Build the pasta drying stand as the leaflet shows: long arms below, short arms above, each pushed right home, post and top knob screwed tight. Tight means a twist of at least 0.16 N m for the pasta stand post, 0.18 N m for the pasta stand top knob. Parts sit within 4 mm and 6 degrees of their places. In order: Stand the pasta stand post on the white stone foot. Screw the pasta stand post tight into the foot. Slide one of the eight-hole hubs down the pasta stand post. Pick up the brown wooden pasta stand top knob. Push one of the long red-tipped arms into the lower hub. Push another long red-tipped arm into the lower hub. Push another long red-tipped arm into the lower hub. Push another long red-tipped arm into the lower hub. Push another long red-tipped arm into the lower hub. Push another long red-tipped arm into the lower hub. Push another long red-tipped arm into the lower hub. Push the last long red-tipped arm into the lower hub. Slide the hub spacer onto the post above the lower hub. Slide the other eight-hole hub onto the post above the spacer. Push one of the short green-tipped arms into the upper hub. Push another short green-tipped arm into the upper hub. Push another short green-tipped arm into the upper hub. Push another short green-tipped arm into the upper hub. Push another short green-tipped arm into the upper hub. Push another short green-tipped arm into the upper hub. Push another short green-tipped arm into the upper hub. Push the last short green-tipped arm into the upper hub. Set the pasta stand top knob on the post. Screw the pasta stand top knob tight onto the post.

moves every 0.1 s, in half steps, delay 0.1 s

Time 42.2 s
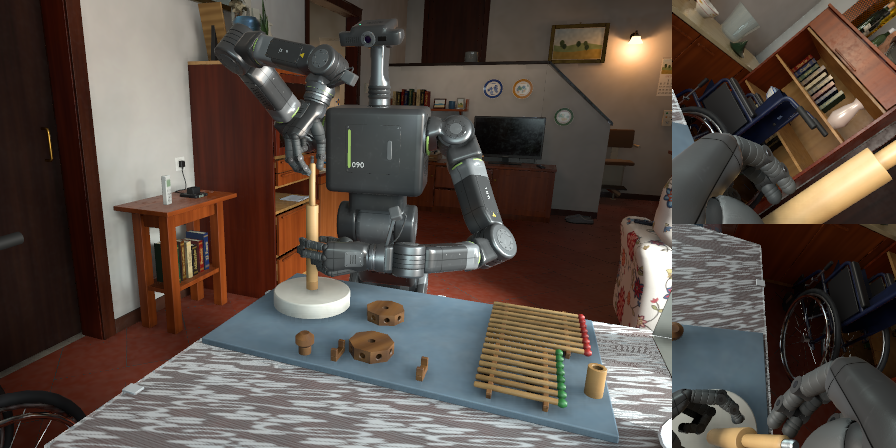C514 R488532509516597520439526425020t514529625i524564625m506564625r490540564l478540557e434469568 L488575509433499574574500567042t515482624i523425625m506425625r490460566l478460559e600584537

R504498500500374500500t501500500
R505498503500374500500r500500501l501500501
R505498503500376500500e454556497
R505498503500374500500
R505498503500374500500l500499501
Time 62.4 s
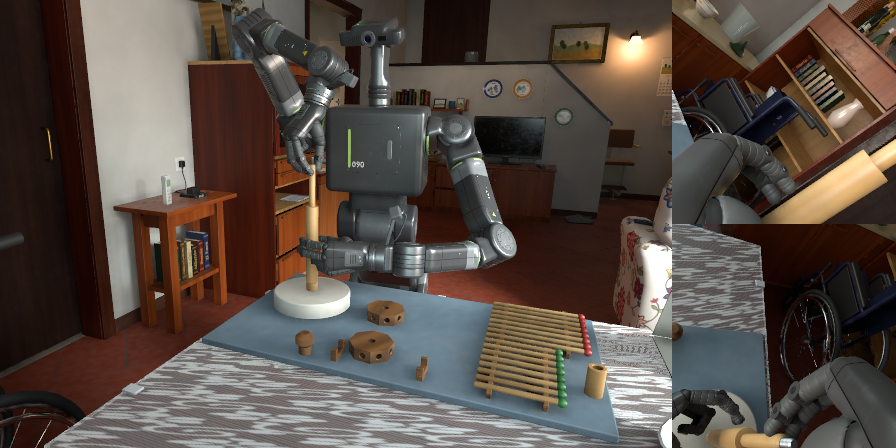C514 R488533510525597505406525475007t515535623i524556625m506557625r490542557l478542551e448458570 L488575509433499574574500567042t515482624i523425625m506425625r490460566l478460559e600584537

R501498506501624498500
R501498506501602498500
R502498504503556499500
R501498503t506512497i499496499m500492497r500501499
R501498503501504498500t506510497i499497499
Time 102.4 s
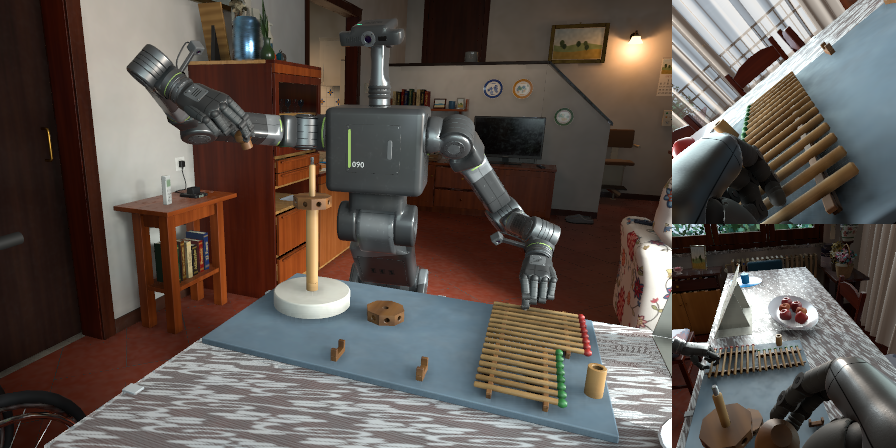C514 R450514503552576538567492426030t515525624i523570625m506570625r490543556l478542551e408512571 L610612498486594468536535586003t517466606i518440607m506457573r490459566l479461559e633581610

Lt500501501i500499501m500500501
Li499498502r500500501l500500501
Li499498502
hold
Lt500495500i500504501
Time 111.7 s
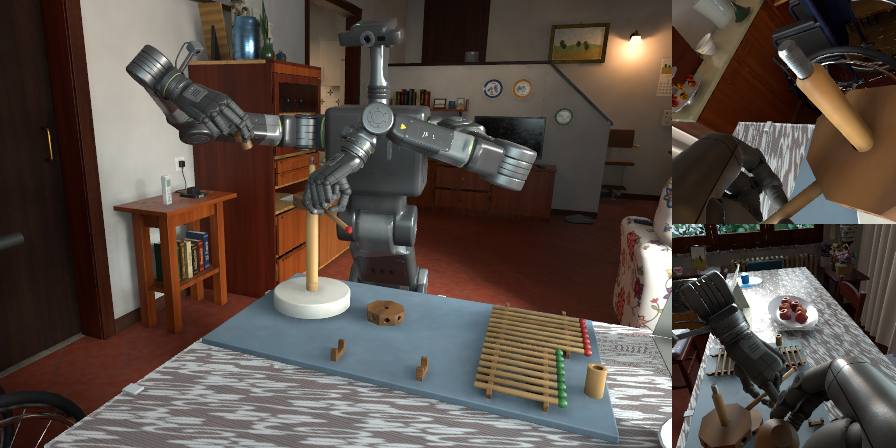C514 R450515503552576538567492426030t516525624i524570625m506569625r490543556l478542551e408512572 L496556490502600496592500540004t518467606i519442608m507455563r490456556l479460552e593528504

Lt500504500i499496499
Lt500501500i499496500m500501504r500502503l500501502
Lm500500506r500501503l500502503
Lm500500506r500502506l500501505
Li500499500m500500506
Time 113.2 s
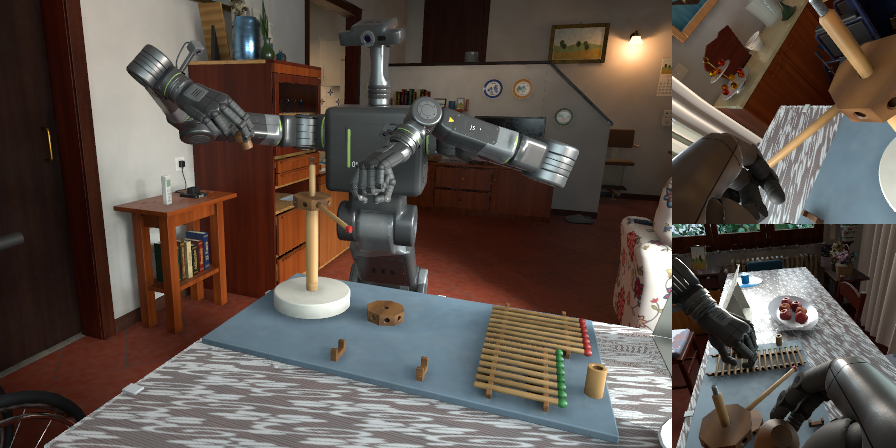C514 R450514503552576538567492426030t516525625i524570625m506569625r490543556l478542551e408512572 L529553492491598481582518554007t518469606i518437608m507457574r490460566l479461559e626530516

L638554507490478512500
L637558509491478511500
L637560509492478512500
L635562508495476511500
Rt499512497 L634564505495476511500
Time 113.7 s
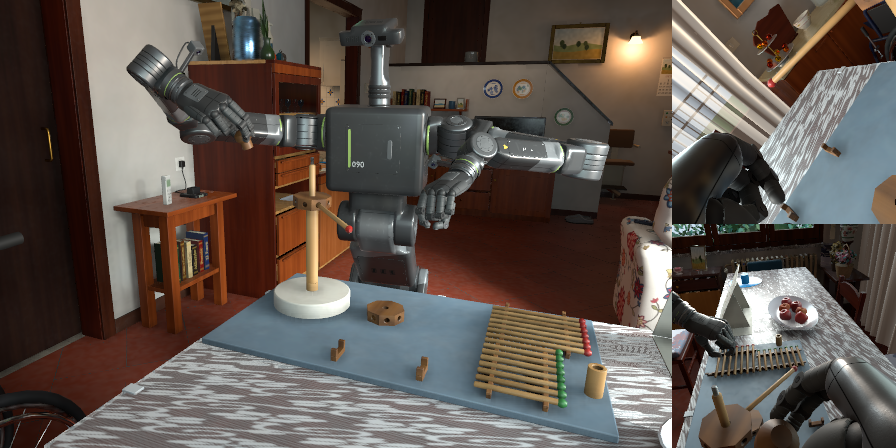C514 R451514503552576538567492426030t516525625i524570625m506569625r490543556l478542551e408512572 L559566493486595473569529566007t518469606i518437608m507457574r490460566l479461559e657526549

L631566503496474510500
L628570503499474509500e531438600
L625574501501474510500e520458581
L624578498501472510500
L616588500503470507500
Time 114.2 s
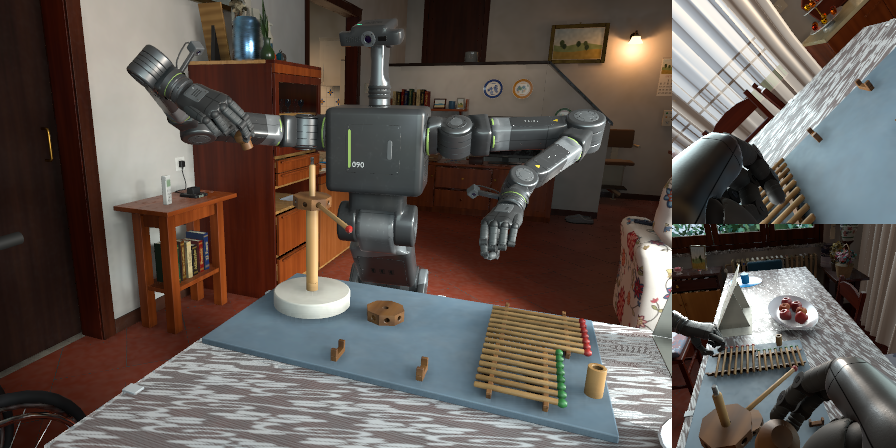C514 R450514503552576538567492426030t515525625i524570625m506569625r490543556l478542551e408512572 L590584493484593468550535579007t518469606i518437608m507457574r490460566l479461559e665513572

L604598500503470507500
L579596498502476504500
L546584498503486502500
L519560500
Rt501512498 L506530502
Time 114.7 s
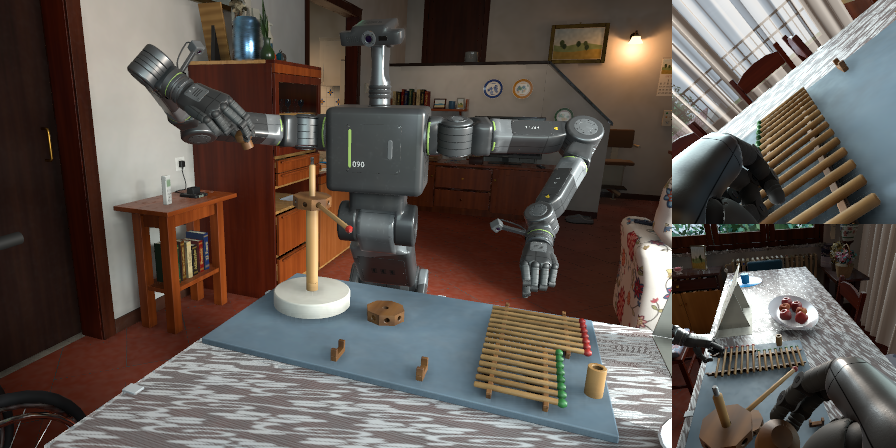C514 R451514503552576538567492426030t515525625i524570625m506569625r490543556l478542551e408512572 L607606493486594468535535587007t518469606i518437608m507457574r490460566l479461559e665520573

hold
L499498502
hold
L500500500t500499500i500502500
L498512499498500499500t500498499i500502499
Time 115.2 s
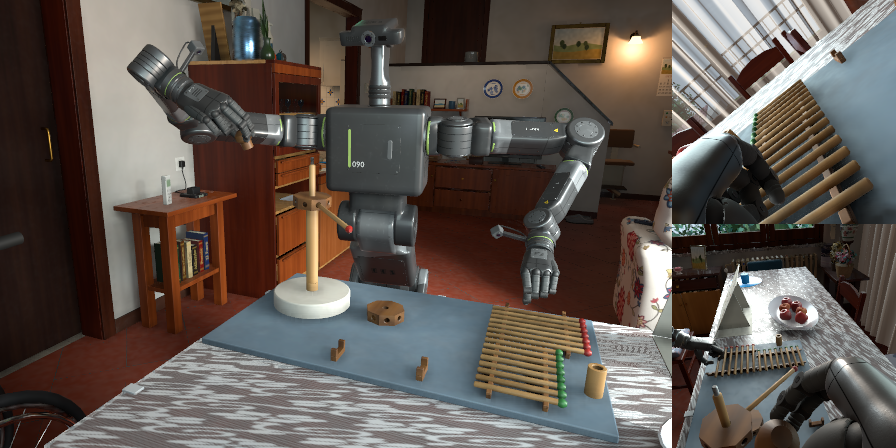C514 R451514503552576538567492426030t515525625i524570625m506569625r490543556l478542551e408512572 L608606493486594468535535587007t518469606i518437608m507457574r490460566l479461559e665520573

L497526498t500499500i500502500
L497532498t500498499
L497526498t500496499i500503499m500500498r500500498l500499498
L498516499t500500501i500500501m500500501r499500500l500499500
Lt500501501i500499501l500500501
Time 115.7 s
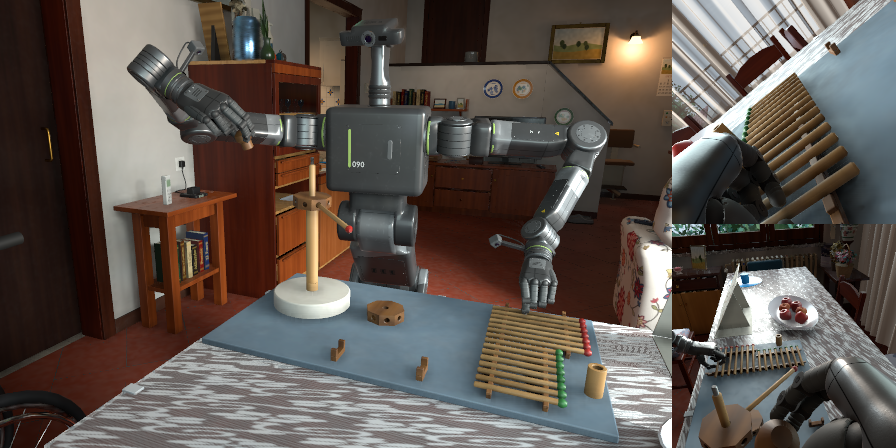C514 R451514503552576538567492426030t515525625i524570625m506569625r490543556l478542551e408512572 L607612492487594467536535586002t518465606i518440607m507457573r490460565l479461558e664522567

Lt500502501r500500501
hold
hold
Lt500495500i500504501
Rt502512497
Li500505501
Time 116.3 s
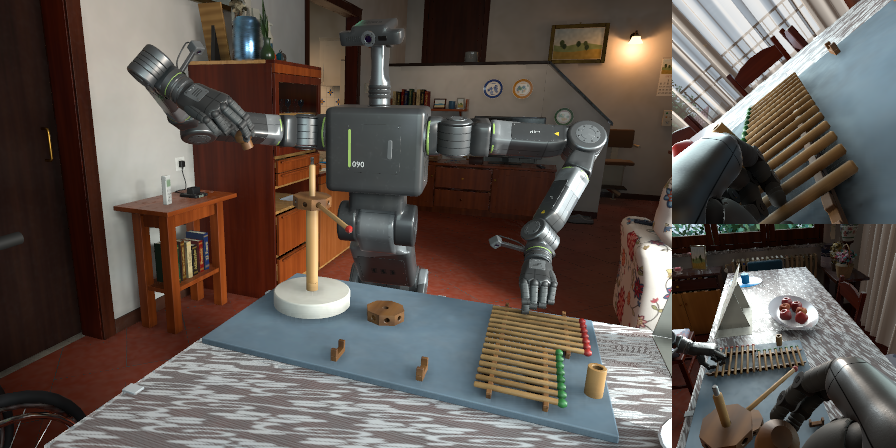C514 R451514503552576538567492426030t515525625i524570625m506569625r490543556l478542551e408512572 L607612492487593467536536586001t518465607i518441608m507457575r490460566l479461560e664522567

Lt500502499i500501499
Lt500499498i500502498m500500499r500500499l500500499
Lt501496497i501504497m500500497r500500497l501500497
Lt501494497e500496493
Li501505498m500500497r500500497l501500497
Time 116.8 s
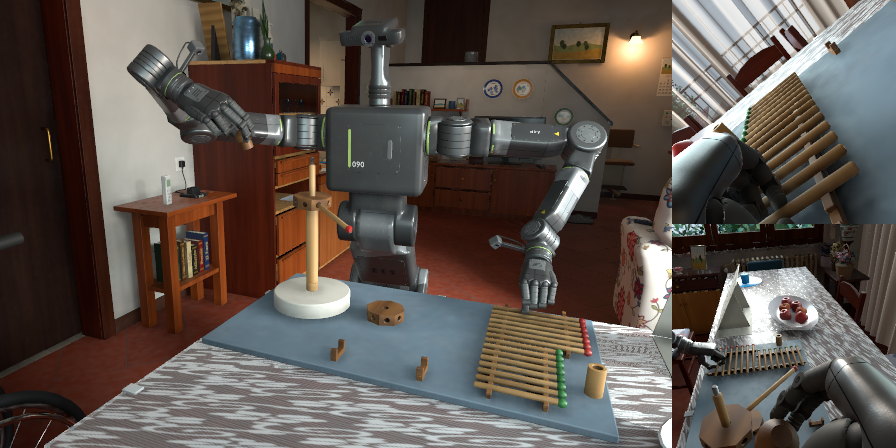C514 R451514503552576538567492426030t516525625i524570625m506569625r490543556l478542551e408512572 L607612492487593467536536586000t518464606i519443607m507457573r490460564l479461558e664522567

Lm500500497r500500497l501500497
Lm500500497r500500497
L499488502m500500497r500500497l500500498
L499468502t500495498m500500497r500500497l500500498
Re498500499 L492442502500502500500e507480533
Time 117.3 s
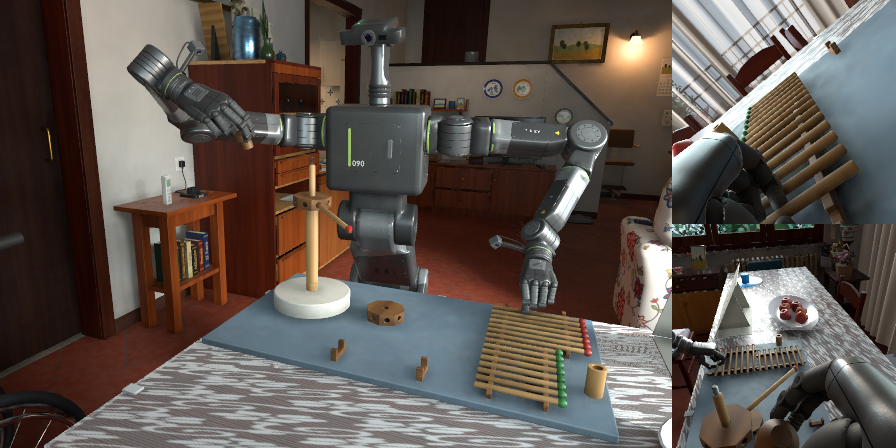C514 R451515503552576538567492426030t516525625i524570625m506569625r490543556l478542551e408512572 L607611492487594467535535587000t518464606i519444607m507456568r491460560l479461554e664521568

L477422502500504500500i501505498m500500497r500499498l500499498
L450410501500506500500
L417406497500508500500
L394418499503510499500m500499498r499499499l500499499
L381430498503510499500
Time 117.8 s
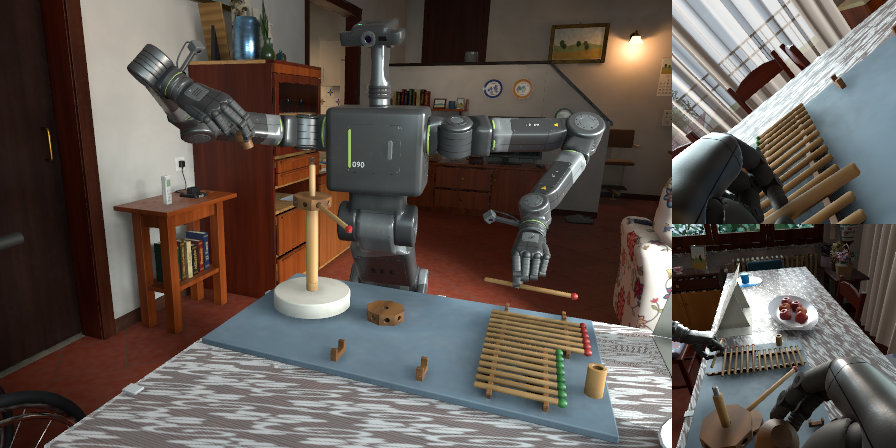C514 R451514503552576538567492426030t516525625i524570625m506569625r490543556l478542551e408512572 L596592492485594468539535585000t517464606i519444607m507456565r491459557l479460552e664516570

Rt500512497 L375438496504508498500
L372442497504508498500m500499499r500498499l500499499
L373444498507506497500
L373444498509504496500e436546377
L372444499510500495500
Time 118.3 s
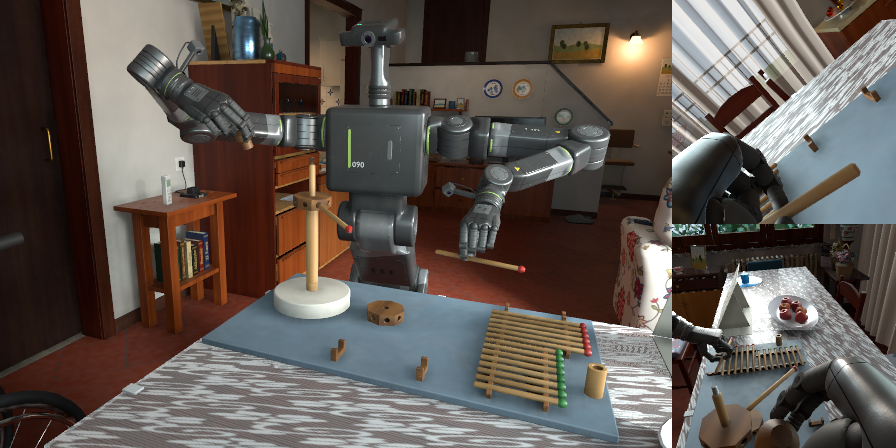C514 R451514503552576538567492426030t515525625i524570625m506569625r490543556l478542551e408512572 L566578491485595473545531584000t517464606i519444607m507455563r490457556l478458551e656527547

L371440501513498491500
L376438504515494491500
L378432510518492490500e356486373
L382430518521490490500e345466390
L386428527524486489500e339444410
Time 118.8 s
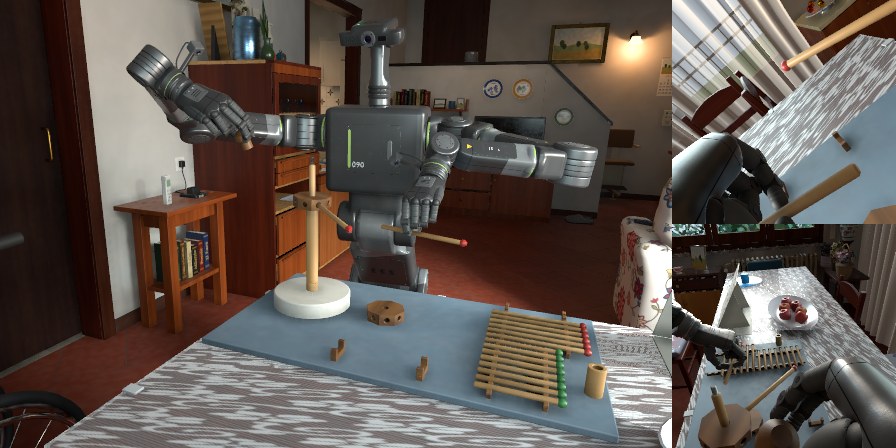C514 R450515503552576538567492426030t515525625i524570625m506569625r490543556l478542551e408512572 L535563492492599486543516589000t517464606i519444607m507455563r490457556l478458551e625527515

L400444531522486488500e355446434
L422472529515488491500e385464460
L456498521509492494500
L481502512
L498500503502500501500
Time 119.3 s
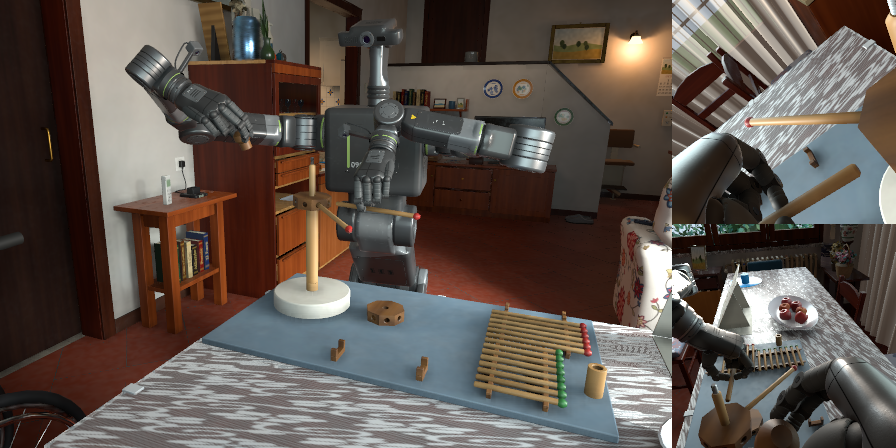C514 R450515503552576538567492426030t515525625i524570625m506569625r490543556l478542551e408512572 L516555498501600499535501594000t517464606i519444607m507455563r490457556l478458551e601520505

hold
hold
Lt502494498l501501502
hold
hold
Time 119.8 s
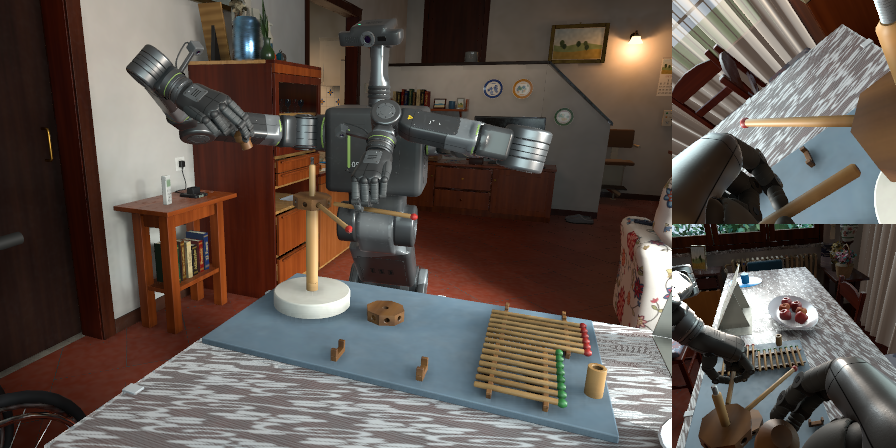C514 R450515503552576538567492426030t515525625i524570625m506569625r490543556l478542551e408512572 L516555498500600500536500593000t518464606i519444607m507455563r490457556l478459551e602520505

Ll501501501
L503498502
Lt500495497
hold
hold
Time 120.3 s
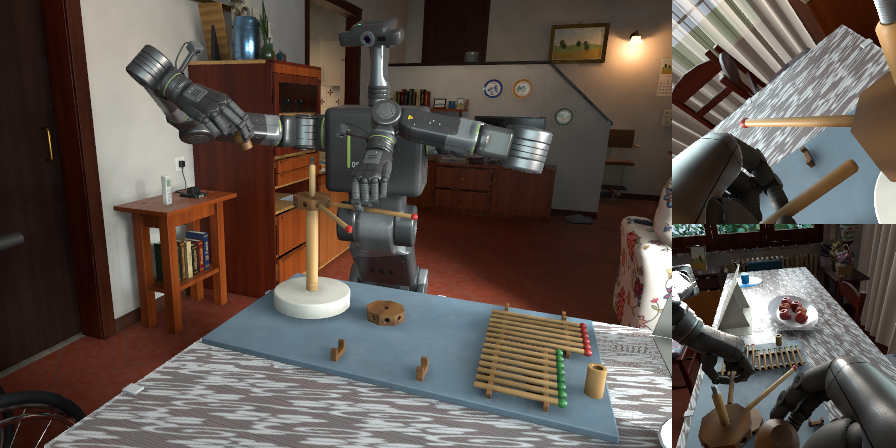C514 R450515503552576538567492426030t515525625i524570625m506569625r490543556l478542551e408512572 L516555498500600500536500593000t518464606i519444607m507455563r490457556l479460552e602520505

hold
L491496506501498498500
L481494512501496498500
L471494515
L469496516
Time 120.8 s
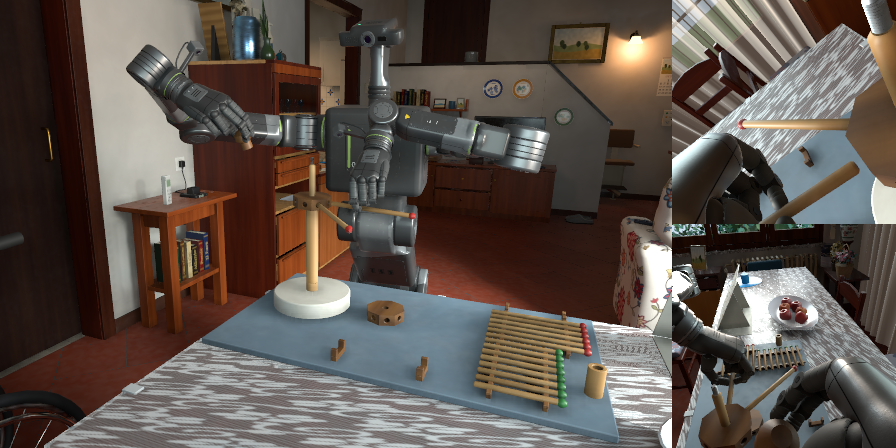C514 R450515503552576538567492426030t515525625i524570625m506569625r490543556l478542551e408512572 L514555499501600500534499594000t518464606i519444607m507455563r490457556l479460553e597520504

L469496516
L474496512
L483498501500510500500
L489498488500524500500
L489498476499540502500
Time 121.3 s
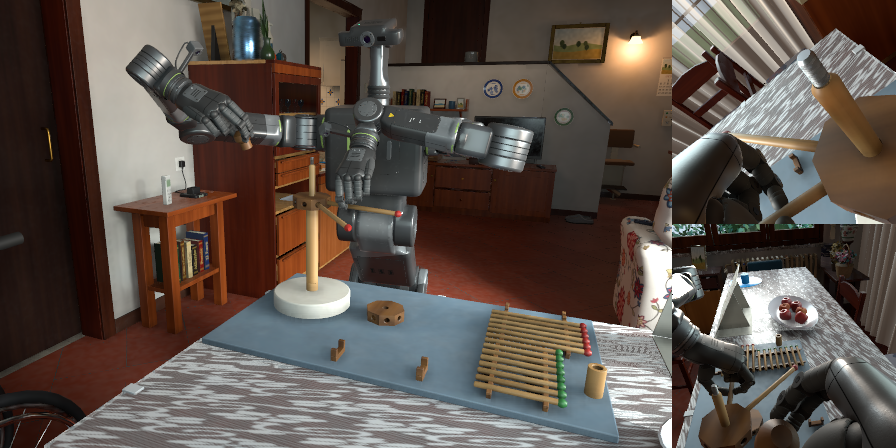C514 R450515503552576538567492426030t515525625i524570625m506569625r490543556l478542551e408512572 L507555501501600500538499593000t517463606i519444607m507455563r490457556l479460553e592520504

L483498470499550502500
L479498470499556502500e526506504
L473498471499556502500e519504503
L473498476499554502500
Rt499511498i499494499 L472498480499550502500
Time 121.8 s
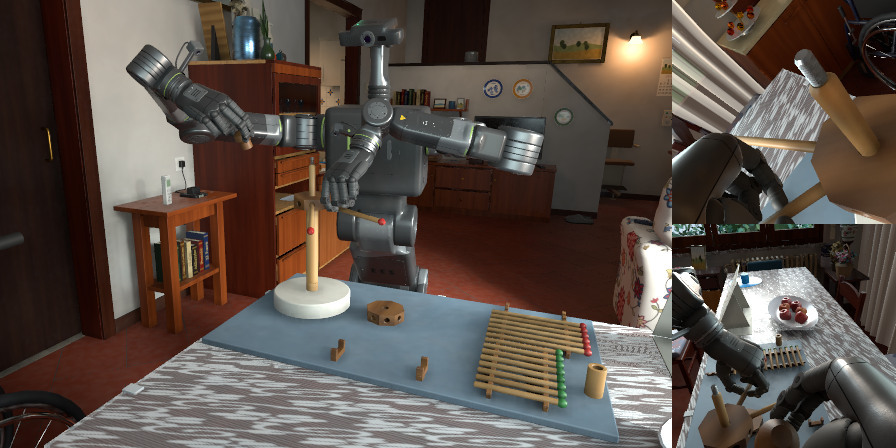C514 R450514503552576538567492426030t515525625i524570625m506569625r490543556l478542551e408512572 L502555494501600499573500568000t517463606i519444607m507455563r490457556l479460553e597521504

L476496485499542502500
L480498490499536502500
L485498493500526500500
Rt501512497i499495499 L489498495500520500500
hold
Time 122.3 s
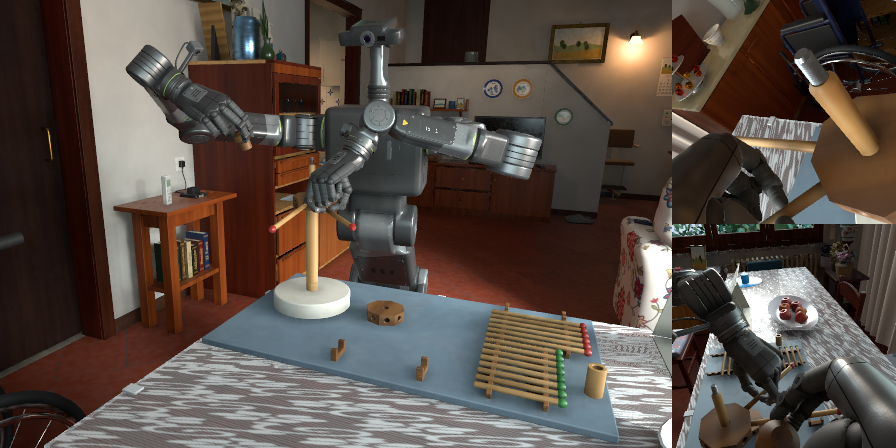C514 R450515503552576538567492426030t514524625i523569625m506569625r490543556l478542551e408512572 L496555490501600499590500543000t517463606i519444607m507455563r490457556l479460553e595523504

hold
L505498503499496502500
L507500504500494500500
L507502504500494500500
L505504503
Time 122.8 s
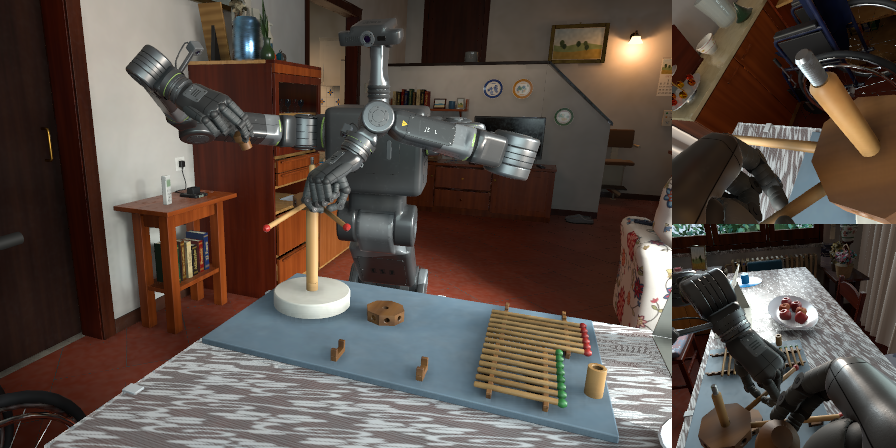C514 R450515503552576538567492426030t514525625i523569625m506569625r490543556l478542551e408512572 L496555490500600499591500542000t517463606i519444607m507455563r490457556l479460553e595523504

L503502502
hold
hold
Rt502512497 Lt500498499i500503499l500501501
Lt499500500i500501500l500500501
Lt500501500i500499500l500499500
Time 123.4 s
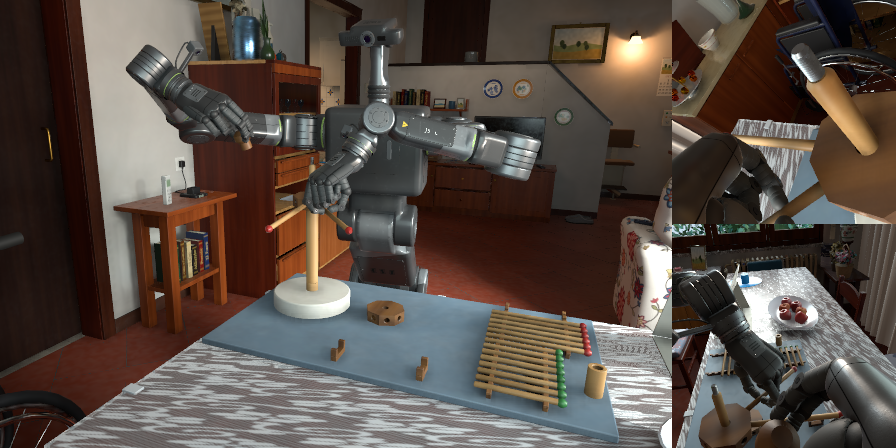C514 R450515503552576538567492426030t515525624i523569625m506569625r490543556l478542551e408512572 L496555490500600499590500543000t517464606i519444608m507455563r490457556l479461553e595523504

Lt500501500i500498500l500499500
Lt501502501i500497500
Lt501503500i500497500
Lt501504501i500497500
Lt500502500i500497500m500501504r500501502l500500502
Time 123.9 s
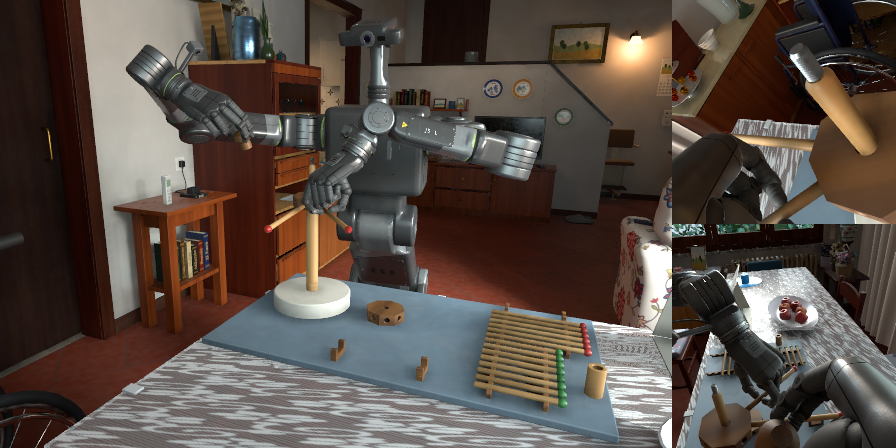C514 R450515503552576538567492426030t515525624i523569625m506569625r490543556l478542551e408512572 L496555490500600499590500543005t518467606i519440608m507455563r490457556l478460553e595524504

Lt500501500i499498500m500501506r500500504l500500503
Lm500500506r500501504l500500503
Li499499500m499500506r500503504l500500503
Lt500501500m499501505r500502504
L502486501m500501504r500501505
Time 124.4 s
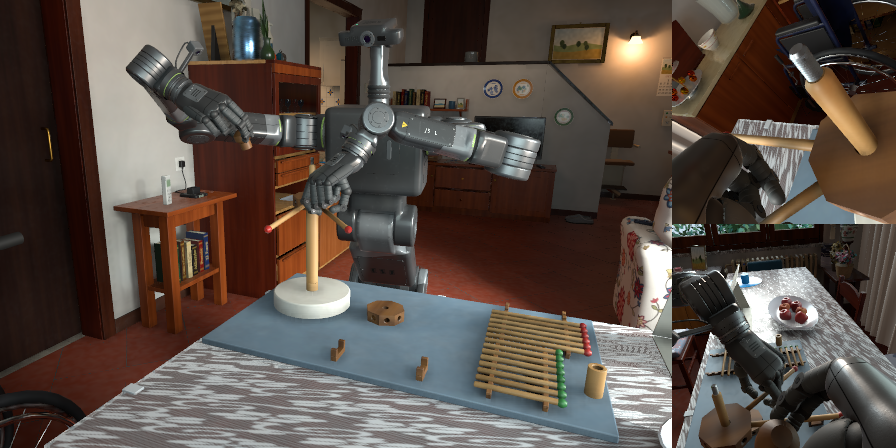C514 R450515503552576538567492426030t515525624i523569625m506569625r490543556l478542551e408512572 L496555490500600499590500543007t518468606i518437608m506456571r490460562l478460557e595524504

L503464502m500500502l501500501
L526456504496498507500m500500502l501500501
L567468510489494517500
L611494511484490525500l500501501
L636516510483488527500e667536561
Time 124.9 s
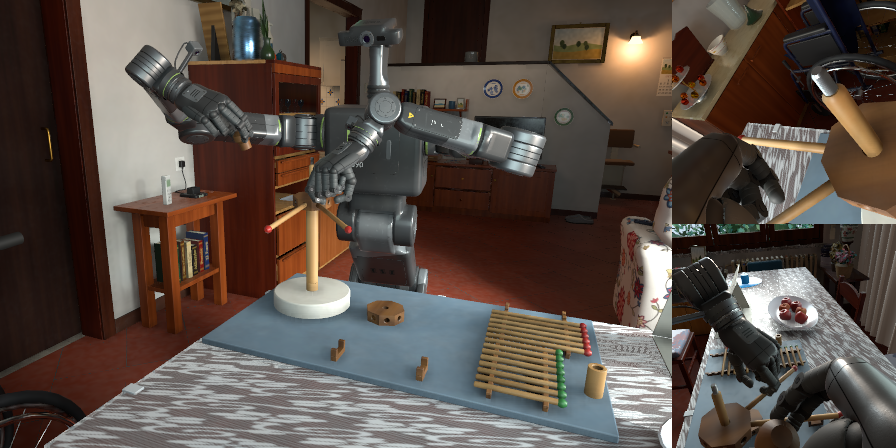C514 R450515503552576538567492426030t515525624i523569625m506569625r490543556l478542551e408512572 L506549491491599493588511546008t518469606i518436608m506457574r490460566l479460558e609524507

L642534507486486526500e671536585
L642542505488484526500l501500501e662528607
L638548503490482522500
L636550499494480517500
L634556498496476514500
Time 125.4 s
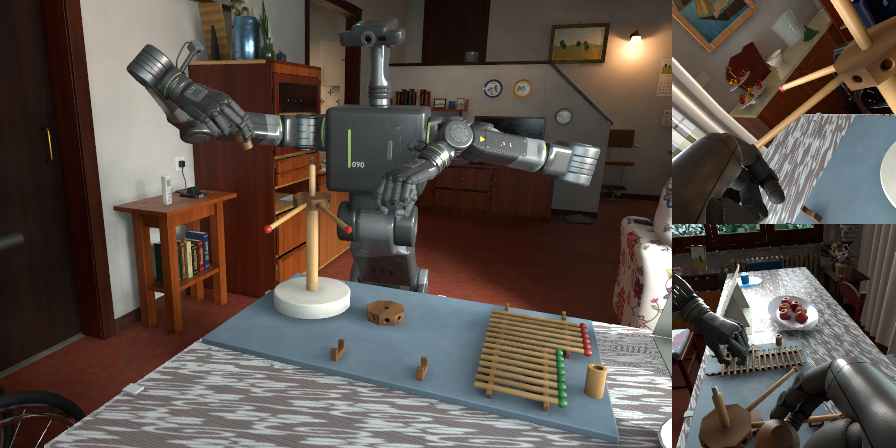C514 R450514503552576538567492426030t515525624i523569625m506569625r490543556l478542551e408512572 L536558492475595481578532554008t518469606i518436608m506457574r490460566l479461560e647529534

L632556494497474512500
L629560494497474508500
L629562492498472506500
L626564492501472503500
L626568492502470501500
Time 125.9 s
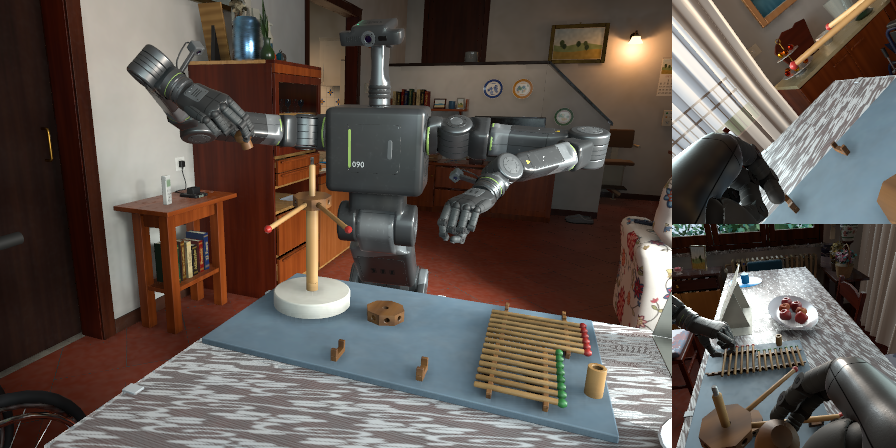C514 R450514503552576538567492426030t515525624i523569625m506569625r490543556l478542551e408512572 L568573490472592472561539568008t518469606i518436608m506457574r490460566l479461560e662519561

L619570492503470499500
L617576491502468497500
L608584490503468495500e508514529
L600594492502468494500
L574592495502476494500
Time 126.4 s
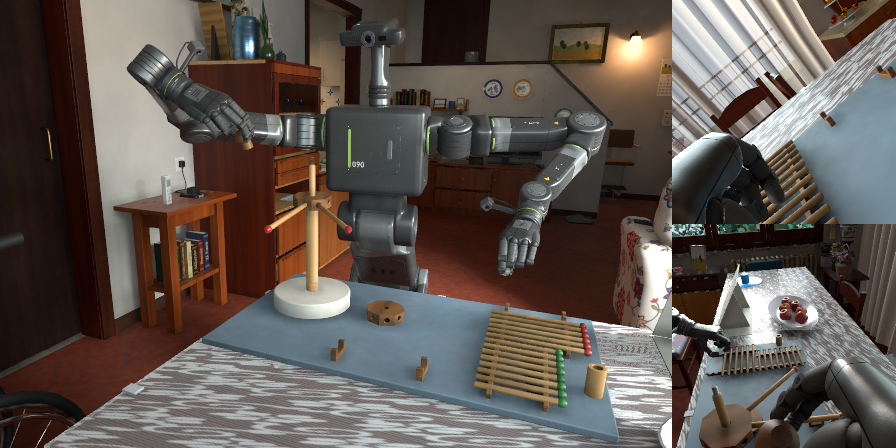C514 R450514503552576538567492426030t515525624i523569625m506569625r490543556l478542551e408512572 L596592487481593468542537583008t518469606i518436608m506457574r490460566l479461560e665518570

L543580499500486496500
L519556500502494497500
L507528500
L502506501
hold
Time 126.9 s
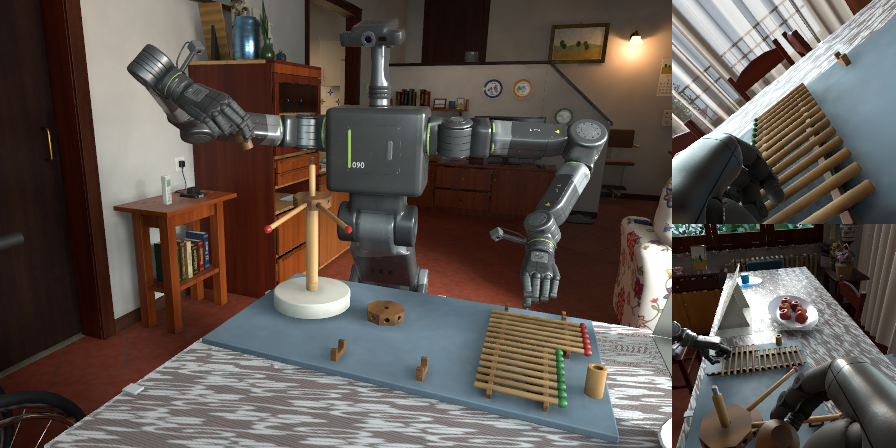C514 R451514503552576538567492426030t515525624i523569625m506569625r490543556l478542551e408512572 L605606486486594468535535587008t518469606i518436608m506457574r490460566l479461560e664521567

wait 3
L497498501
hold
L497498501
hold
hold
L499512502t500499500i500501500
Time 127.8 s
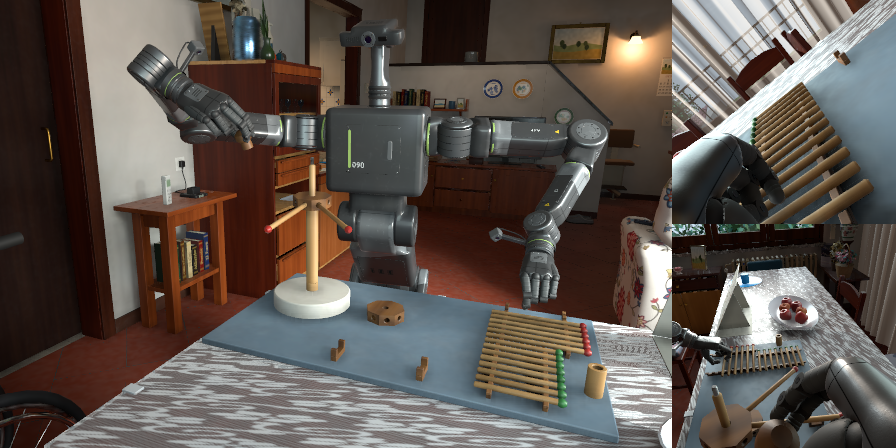C514 R451514503552576538567492426030t515525624i523569625m506569625r490543556l478542551e408512572 L605606487486594468536535587008t518469606i518436608m506457574r490460566l479461560e664521566

L497524501498502499500t500496499i501504499m500500498r500500499l500500499
L498530499t500499500i500501500m500499500r499500500l500501500
L500524500t500497499i500503499m500500499r500500499l500500499
L499516502t500501500i500501500m500500501r500500501l500500501
Lt500499499i501503499m500500499r500500499l500500499
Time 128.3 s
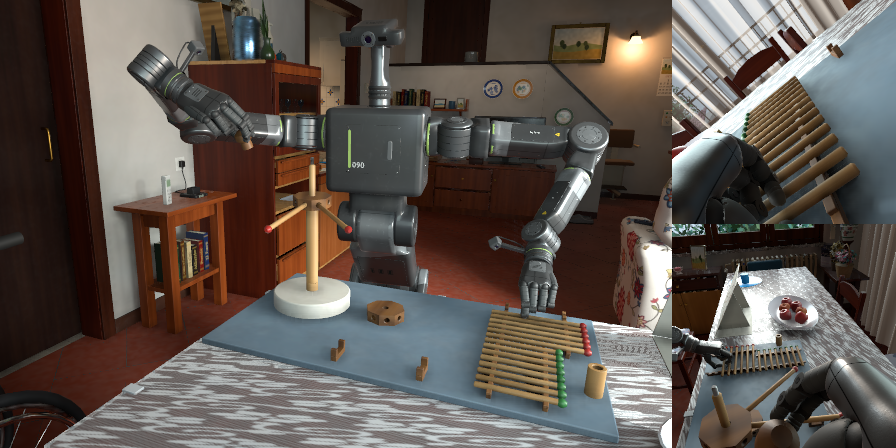C514 R451514503552576538567492426030t515525624i523569625m506569625r490543556l478542551e408512572 L605612486486594467536535586004t518467605i518440607m506457573r490460566l479461559e663523562

L499500502500500500500t500501501i500499501m500500501r500500501l500500501
L499500502
hold
hold
Lt500495500i500504501
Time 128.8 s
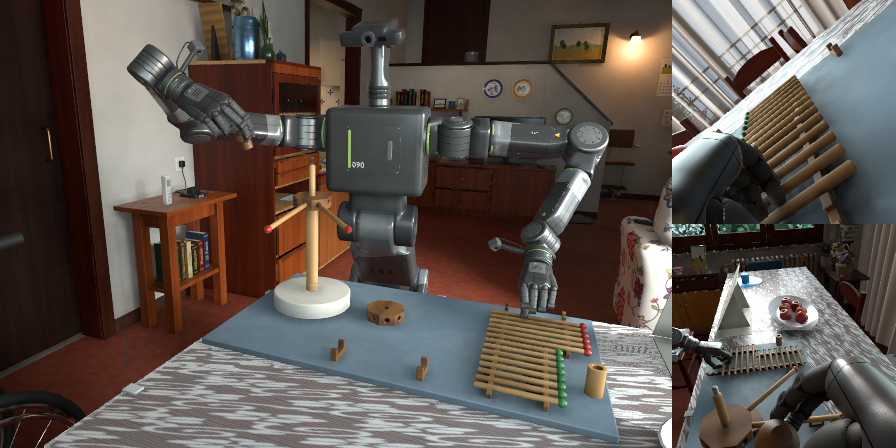C514 R451514503552576538567492426030t515525624i523569625m506569625r490543556l478542551e408512572 L605612487486593467536536586004t518467606i518440607m506457574r490460566l478461560e663523562

hold
L500500500i500504501
Lt500501499i500500499
Lt500499498i501503498m500500499r500500498l500500499
Lt500496497i501505497m500500497r500500497l501500497
